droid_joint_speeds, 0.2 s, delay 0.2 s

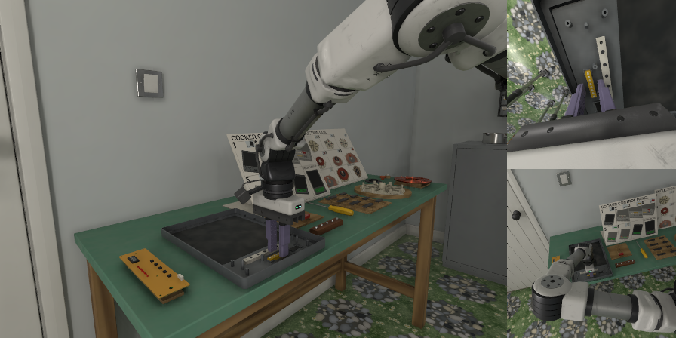R joints -54 107 114 111 81 61 -115, 697 34 28, 0 -1 -100, 90 -44 1, 24. Torso joints 606. Base. Camera 529 595 299, 36 -92 -16, -93 -37 -2

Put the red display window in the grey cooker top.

[0.38, 0.01, -0.05, 0.01, -0.02, 0.03, -0.40, 0.78, 0.000, 0.000, 0.000, 0.00]
